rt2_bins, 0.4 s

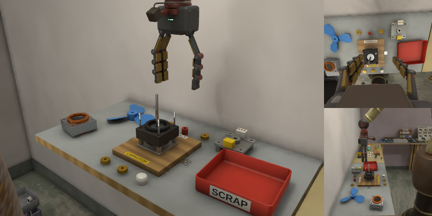R 621 131 207, 1 -1 -100, 23 -97 1, 96. Camera 171 -415 422, 54 75 -38, 80 -59 -1

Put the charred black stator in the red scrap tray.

0 102 148 73 128 128 128 70
